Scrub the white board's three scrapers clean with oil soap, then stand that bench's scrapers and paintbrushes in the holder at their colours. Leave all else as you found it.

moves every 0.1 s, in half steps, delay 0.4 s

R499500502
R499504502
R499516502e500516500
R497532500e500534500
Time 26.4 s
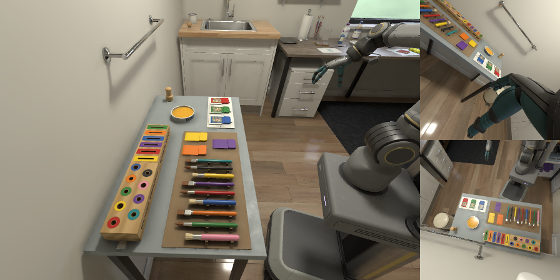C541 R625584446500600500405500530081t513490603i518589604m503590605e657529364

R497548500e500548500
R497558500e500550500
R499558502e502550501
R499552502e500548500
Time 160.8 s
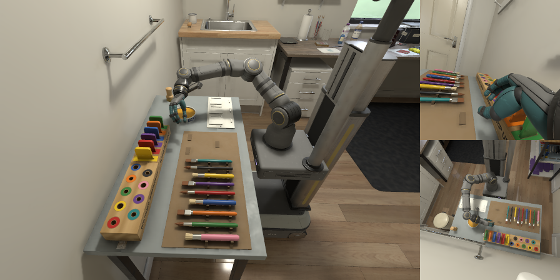C541 R475613414526580446448464422023t513522604i520557605m506557605e551582477

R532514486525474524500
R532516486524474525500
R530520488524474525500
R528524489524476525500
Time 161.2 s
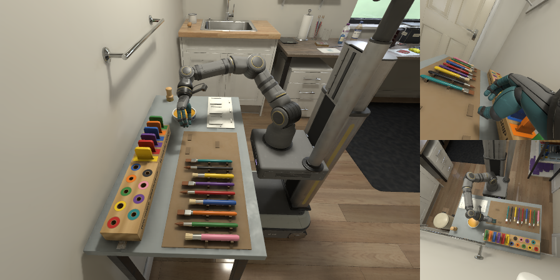C541 R482615412519591463468470410023t513522604i520557605m506557605e554578475

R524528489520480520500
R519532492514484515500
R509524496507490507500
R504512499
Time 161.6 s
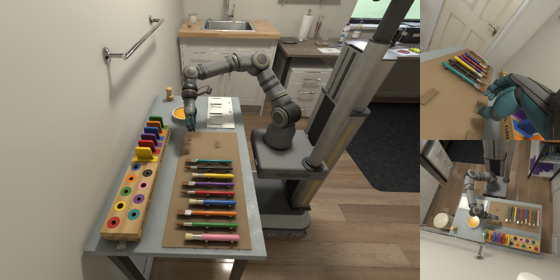C541 R486619410509597478486480403023t513522604i520557605m506557605e556575474

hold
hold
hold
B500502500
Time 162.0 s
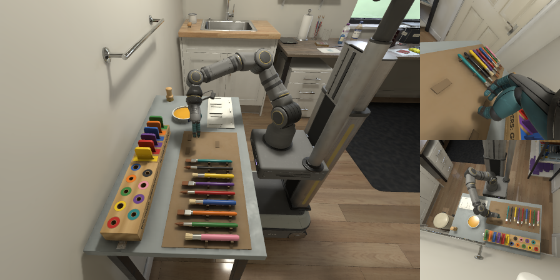C541 R490624409500599489499489401023t513522604i520557605m506557605e558572473

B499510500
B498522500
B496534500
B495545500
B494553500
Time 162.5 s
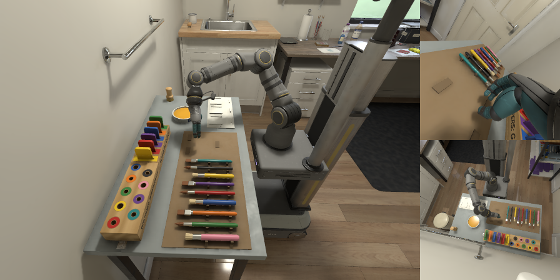C541 R490624409500599489499489401023t513522604i520557605m506557605e558572472

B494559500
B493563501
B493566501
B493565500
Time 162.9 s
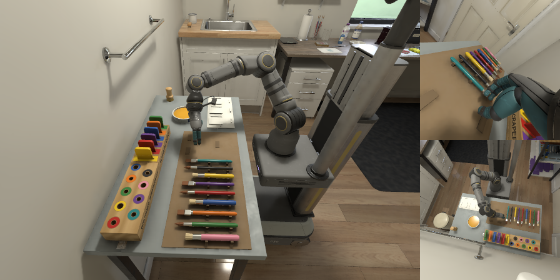C541 R491624396500599489499489401023t513522604i520557605m506557605e559572459

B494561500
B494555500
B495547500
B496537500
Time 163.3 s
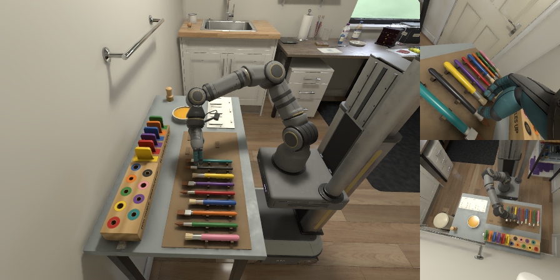C541 R494624365500599489499489401023t513522604i520557605m506557605e562572425

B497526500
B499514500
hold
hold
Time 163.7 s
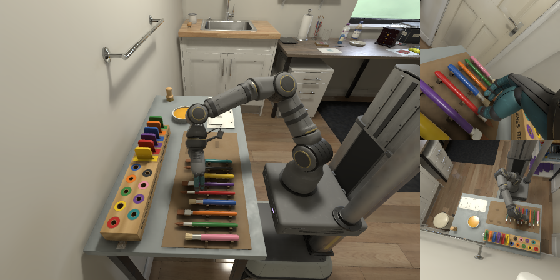C541 R496624342500599490499490401023t513522604i520557605m506557605e564572404

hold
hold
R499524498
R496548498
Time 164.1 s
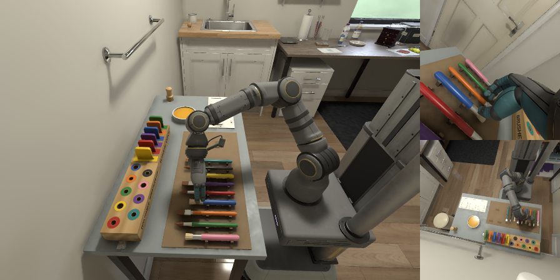C541 R496624337500599489499489401023t513522604i520557605m506557605e564572401

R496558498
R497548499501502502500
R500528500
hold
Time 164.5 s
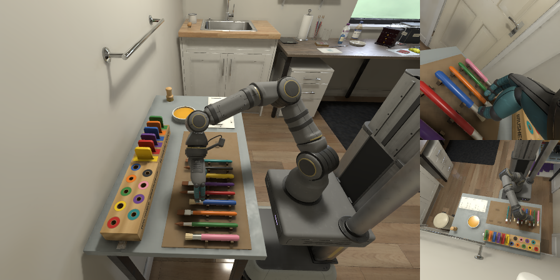C541 R496627337500599489499489401023t513522604i520557605m506557605e563573402

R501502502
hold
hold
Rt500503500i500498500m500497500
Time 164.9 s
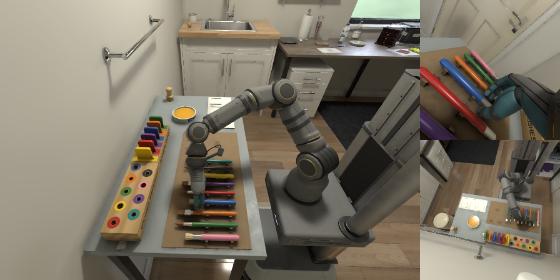C541 R496635337500599490498490401023t513522604i520557605m506557605e562575402

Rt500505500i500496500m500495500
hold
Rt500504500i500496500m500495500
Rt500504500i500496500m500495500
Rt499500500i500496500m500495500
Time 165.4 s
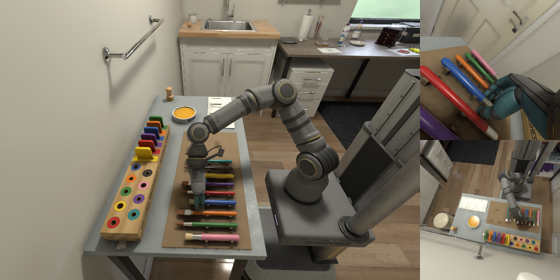C541 R496635337500599490498490401021t513523604i520556605m506556605e562575402

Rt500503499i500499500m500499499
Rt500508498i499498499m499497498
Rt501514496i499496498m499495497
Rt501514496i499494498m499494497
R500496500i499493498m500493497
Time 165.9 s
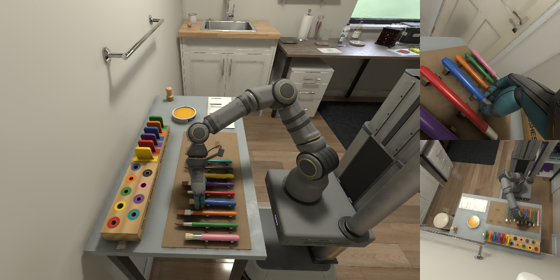C541 R496635337500599490498490401013t513526605i520552606m506551606e562575402

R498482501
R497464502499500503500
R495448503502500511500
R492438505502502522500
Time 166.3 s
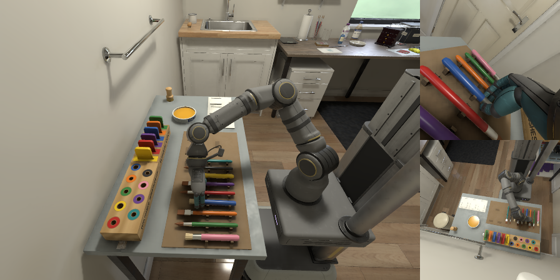C541 R496635337500599490498490401011t513528604i520552605m505551605e562575402

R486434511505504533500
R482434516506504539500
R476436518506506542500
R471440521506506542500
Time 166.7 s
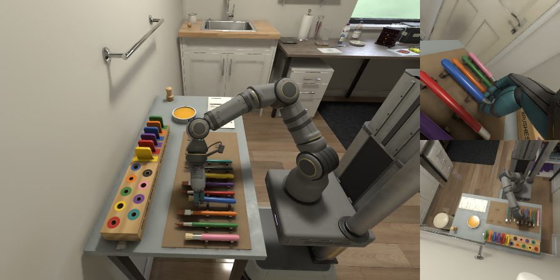C541 R495628338495599490498490400011t513528605i520551605m506551605e565572401

R465446523507506543500
R460450526507504543500
R456454528505504544500
R453458530505506544500
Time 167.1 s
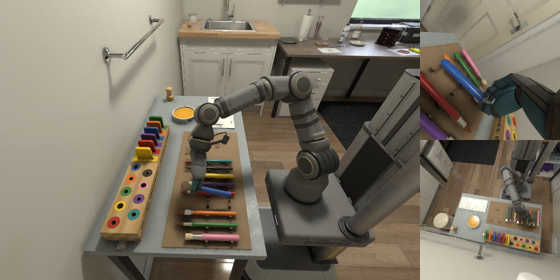C541 R490616340471595494497493400011t513528605i520551605m506551605e574567401

R451462532507506543500
R449466531507506543500
R447470532507506543500
R445472533505506544500
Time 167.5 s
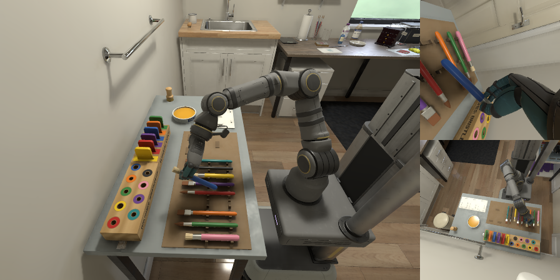C541 R482606345445584499496496400011t513528605i520551605m506551605e579566402

R444476534507504543500
R442478533507504543500
R440482532507506543500
R439484530505506544500
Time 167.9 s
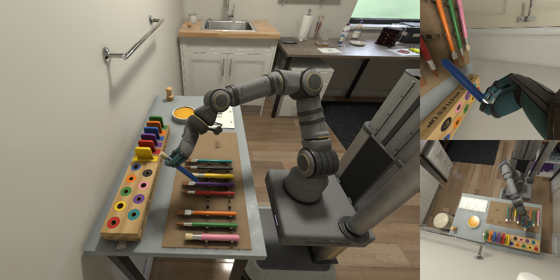C541 R472599351424565505493498400011t513528605i520551605m506551605e580568405

R437488531505506544500
R436490530507506543500
R435492528507506543500
R435494525506506542500
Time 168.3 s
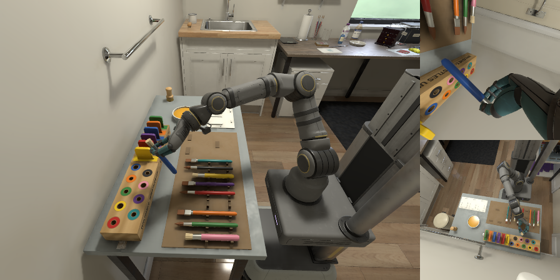C541 R460594358409541509490500401011t513528605i520551605m506551605e576573409

R439498520503504534500
R447504513504502524500
R464512507
R485520503
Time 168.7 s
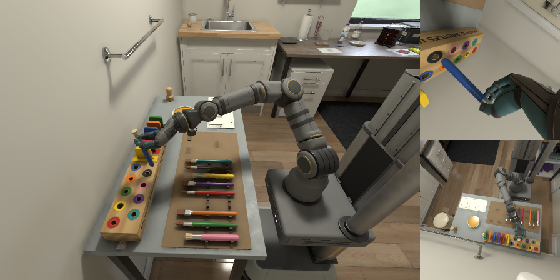C541 R448592363402514514486500401011t513528605i520551605m506551605e568583414

R498522501
R501520502
R500514500
R500506500
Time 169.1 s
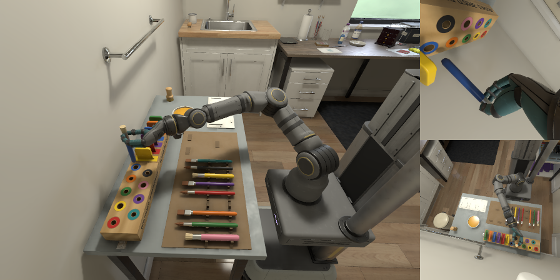C541 R439593365401500515485500401011t513528605i520551605m506551605e561592416

hold
hold
hold
hold
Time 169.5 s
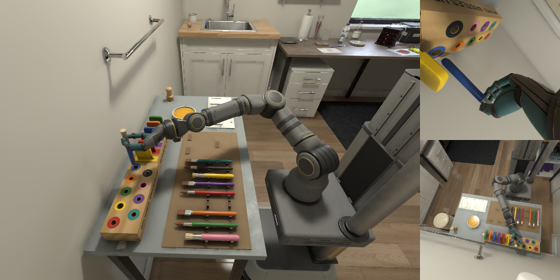C541 R439596366401500515485500401011t513528605i520551605m506551605e561593416

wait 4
Rt502514495m499494498
R500502500
R500508500502500499500
R500516500
R500522500502500499500
R500522500
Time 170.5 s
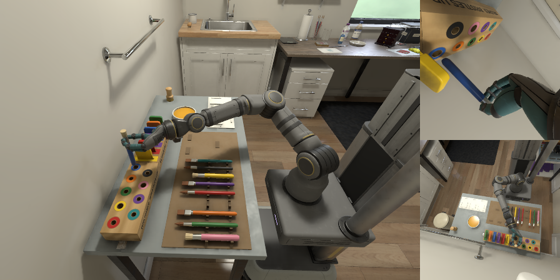C541 R439596366401500515485500401011t513528604i520551605m505551605e561593416

hold
hold
hold
R498492501
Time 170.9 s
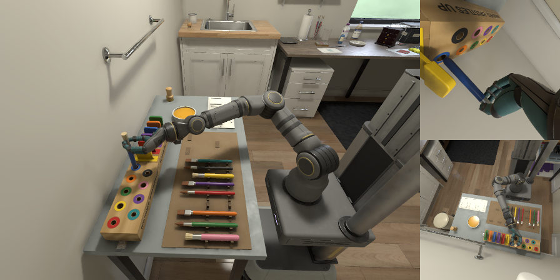C541 R439600365401501515485501401010t513528604i520552605m505551605e561594417

R498482501
R498480501
hold
hold
hold
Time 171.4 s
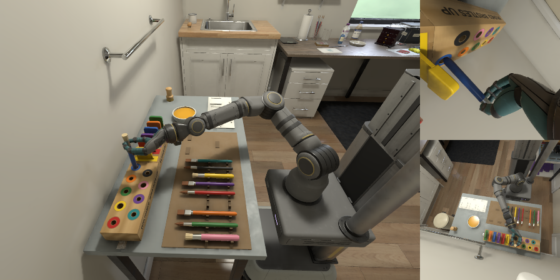C541 R439599366401501515485501401010t513528604i519552605m505551605e561594416

R501502502503500501500
R501508502504500502500t501513496
R501516502504500502500
R500522500
R500518500
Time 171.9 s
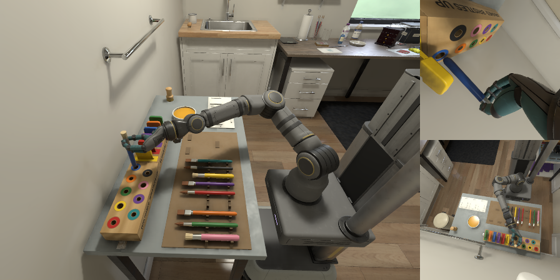C541 R439597366401501515485501401010t513528604i519552605m505551605e561593416

hold
hold
hold
R500516500
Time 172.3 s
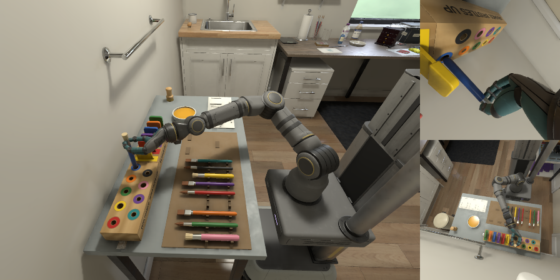C541 R439600366401499515485503401011t513528604i519551605m505551605e561595417

R501534502
R500548500
R498546501
R500532500
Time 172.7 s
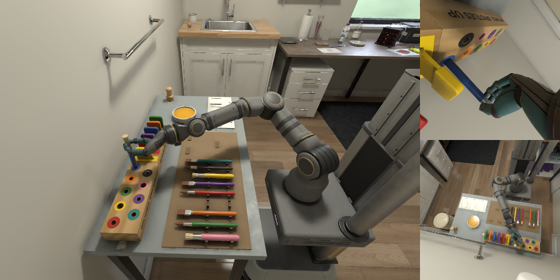C541 R439602366401499515485503401011t513528604i519551605m505551605e561595417

hold
hold
hold
Rt500510497i500495498m500495498
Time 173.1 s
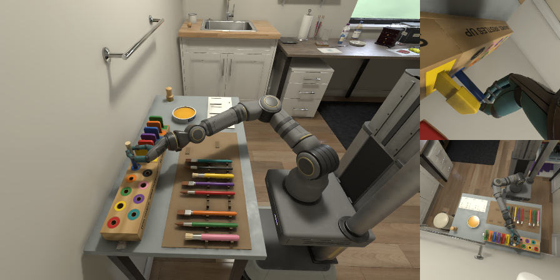C541 R439610366401499515485503401011t513528604i519551605m505551605e560600419

R503500501t500503499i500498499m500498499
R507498500t500499500i500501500m500501500
R516498499501500497500t500499500i500501500m500502500
R528494496500500496500t500499500i500502500m500502500
R540490496499498491500t500498500i500503500m500503500
R549490495497498481500t500495500i500505500m500505500
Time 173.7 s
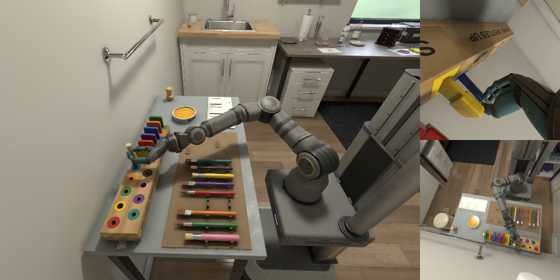C541 R439610366401499515485503401011t513527605i520552605m505551605e560600419

R553490497494496468500t500496500i500503500
R553492497492494462500
R549494499492494458500
R548494497492494458500
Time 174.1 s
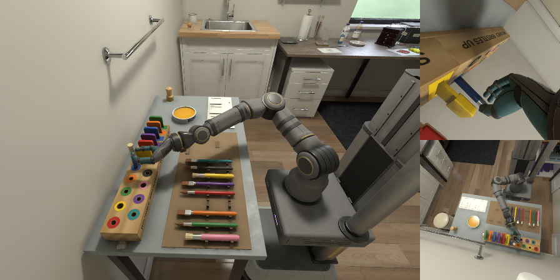C541 R444609365401502515485503401015t513526605i520554605m505553605e564595419

R548496497492494458500e532458484
R549498499493494459500
R547498498493494459500
R547500498492494458500
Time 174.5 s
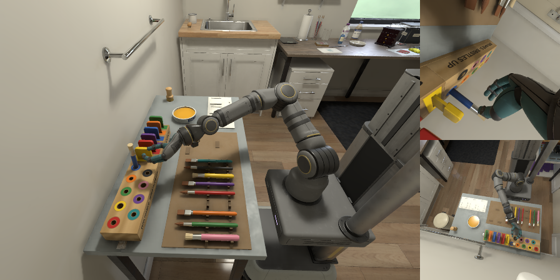C541 R455609365404528511489502401023t513522605i520557605m505557605e574583417

R545502499492494458500
R546504501492494458500
R546504501492494458500
R546506501492494458500
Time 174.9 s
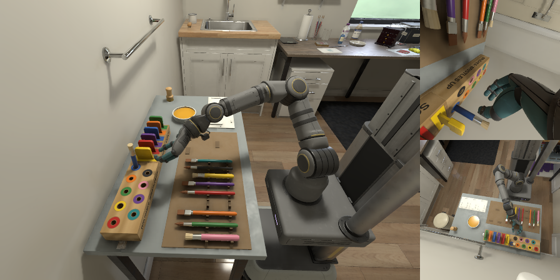C541 R465609364415552505493499400023t513522605i520557605m505557605e579577414

R545508499492494458500
R543510501493494459500
R543512501493494459500
R542514502492494458500
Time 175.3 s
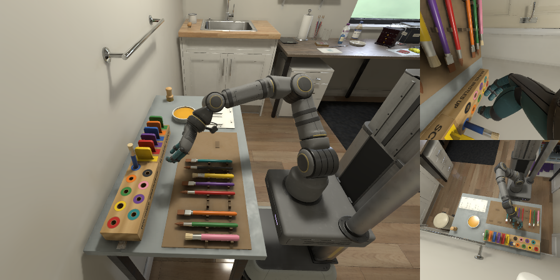C541 R473610364430571500496496400023t513522605i520557605m505557605e580575413

R540518500492494458500
R539522501492494458500
R537526502493494459500
R534530502493494459500
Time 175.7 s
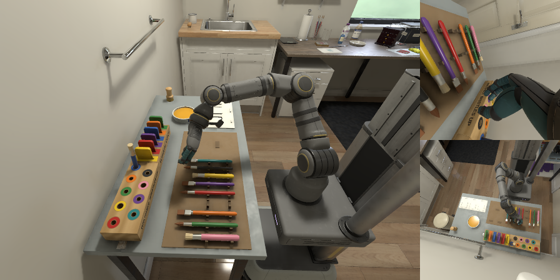C541 R484613364454588493498491400023t513522605i520557605m505557605e579574411

R527534501493494459500
R520540501494496466500
R513540501496498476500
R507528500
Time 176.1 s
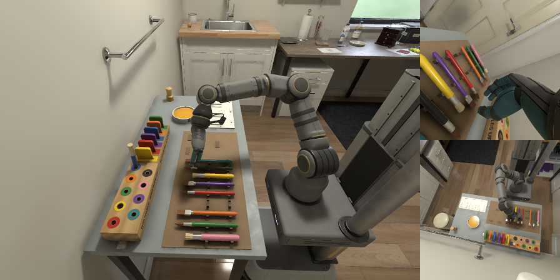C541 R491617364476596487499487401023t513522605i520557605m505557605e576575411

R503514501500500496500
R500502500
R500500500
hold
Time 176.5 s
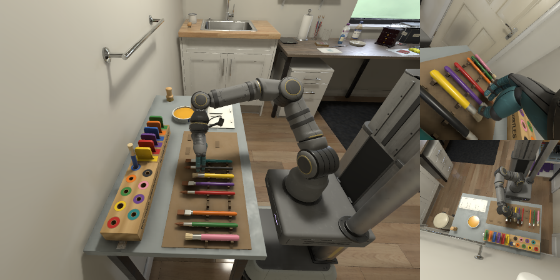C541 R496625364499599483498483401023t513522605i520557605m505557605e570578412

R500502500
R500520500
R499540498498498501500
R499548498
R498542501
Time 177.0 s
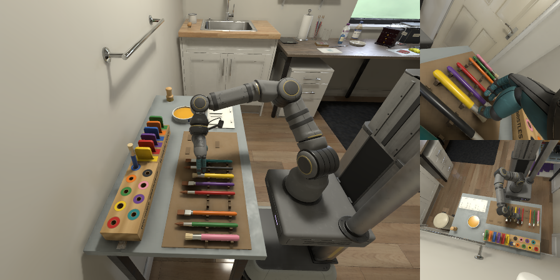C541 R496626364500599483498483401023t513522605i520557605m505557605e570578412

R500524500
hold
hold
hold
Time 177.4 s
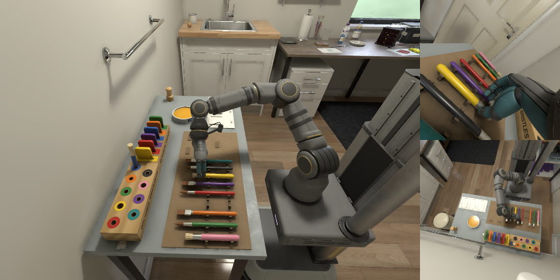C541 R496633363500598482499482402023t513522605i520557605m505557605e569581414

Rt500506500i500496500m500495500
hold
Ri500496500m500495500
Rt500501500i500496500m500495500
R500500500i500496500m500495500
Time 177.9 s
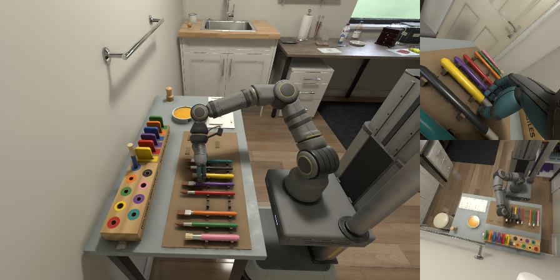C541 R496635363500598482499482402022t513522605i520557605m505557605e569581414

Ri500495500m500499499
Rt500504499i500499500m500499499
Rt501510497i500498499m500497498
Rt501515496i499496498m500494498
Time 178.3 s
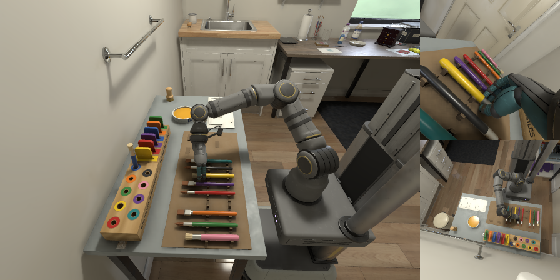C541 R496635363500598482499482402014t513526605i520552605m505551606e569581414

Rt501515495i499494497m500493497
R498490501
R497474499i499494498
R495454496502500506500
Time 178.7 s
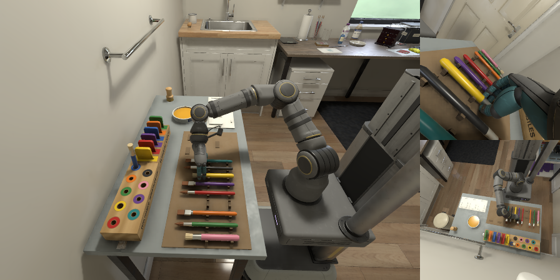C541 R496635363500598482499482402012t513527605i520551605m505551605e569581414

R493442493501500516500
R490434488501500528500
R485432484501502535500
R477434479501502542500
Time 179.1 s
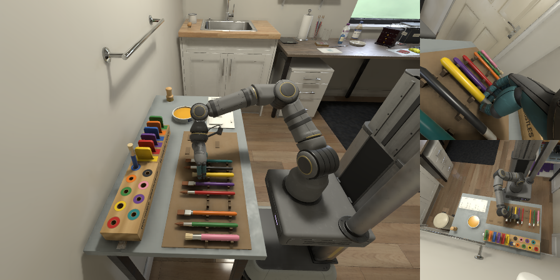C541 R496633364500598482499482402011t513528604i520551605m505550605e569581414

R471438474502500544500
R464442471502500544500
R459446467501500542500
R457452466499500543500
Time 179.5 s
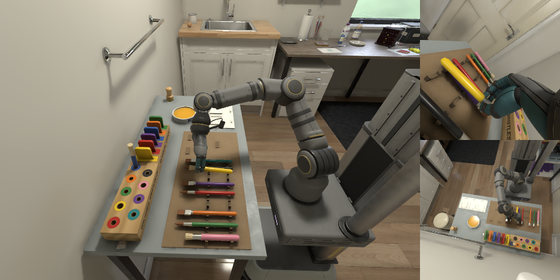C541 R493620361481597484501483401011t513528604i520551605m505550605e575575412

R454456463501500545500
R452462462501502545500
R451464461501502545500
R448468460501502545500
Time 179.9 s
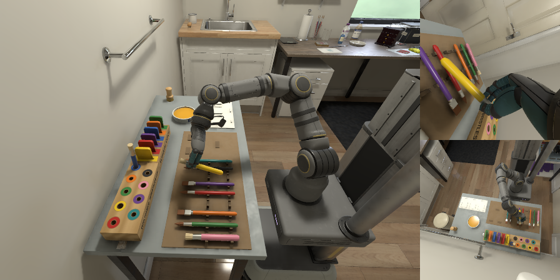C541 R486609355455588485506486401011t513528604i520551605m505550605e577574411

R445472459502500544500
R443476460502500544500
R443478460502500544500
R442480462501502545500
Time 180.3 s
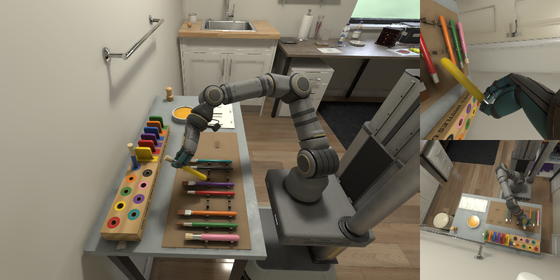C541 R476601348432572485509488401011t513528604i520551605m505550605e575574410

R439482461501502545500
R437486462501500545500
R437488462502500544500
R435492466502500544500
